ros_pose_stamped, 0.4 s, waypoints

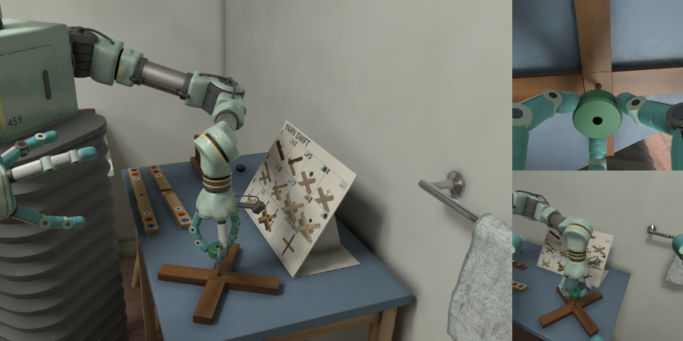R 390 -200 1168, 43 90 -7, 82 -42 -39, 142, tips 0 -82 147, 71 41 147, -71 41 147. L 478 105 874, 1 0 -100, 63 -77 1, 40, tips 0 27 146, 24 -14 146, -25 -14 146. Base. Camera 899 -699 1477, -35 84 -42, 92 39 2
right_pose: {position: {x: 0.3903, y: -0.2004, z: 1.1680}, orientation: {x: -0.684, y: -0.258, z: -0.494, w: 0.470}}
right_gripper: {position: 0.1421}
right_thumb: {thumb_x: 0.0000, thumb_y: -0.0818, thumb_z: 0.1467}
right_index: {index_x: 0.0707, index_y: 0.0408, index_z: 0.1467}
right_middle: {middle_x: -0.0707, middle_y: 0.0408, middle_z: 0.1467}
left_pose: {position: {x: 0.4781, y: 0.1047, z: 0.8742}, orientation: {x: 0.942, y: 0.337, z: 0.004, w: 0.003}}
left_gripper: {position: 0.0395}
left_thumb: {thumb_x: 0.0000, thumb_y: 0.0273, thumb_z: 0.1459}
left_index: {index_x: 0.0240, index_y: -0.0136, index_z: 0.1456}
left_middle: {middle_x: -0.0246, middle_y: -0.0142, middle_z: 0.1458}
base: {forward: 0.0000, left: 0.0000, turn_left: 0.000}

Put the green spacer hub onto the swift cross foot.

right_pose: {position: {x: 0.3904, y: -0.2002, z: 1.1680}, orientation: {x: -0.684, y: -0.258, z: -0.494, w: 0.470}}
left_pose: {position: {x: 0.4779, y: 0.1048, z: 0.8667}, orientation: {x: 0.942, y: 0.337, z: 0.004, w: 0.003}}
left_gripper: {position: 0.0246}
left_thumb: {thumb_x: 0.0000, thumb_y: 0.0156, thumb_z: 0.1412}
left_index: {index_x: 0.0097, index_y: -0.0050, index_z: 0.1396}
left_middle: {middle_x: -0.0095, middle_y: -0.0055, middle_z: 0.1392}
base: {forward: -0.0001, left: -0.0001, turn_left: 0.000}
